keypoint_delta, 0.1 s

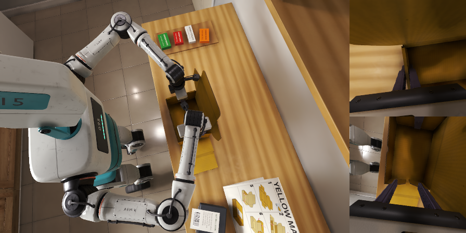R 21 908 212, 1 100 2, 96 -2 28, 72. L -34 962 424, 7 100 1, 28 -1 -96, 11. Base. Camera 1852, -7 94 32, 100 8 0

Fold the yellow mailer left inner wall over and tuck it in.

R503519497492499497501501499 L503502502495500514501499492 B500500500
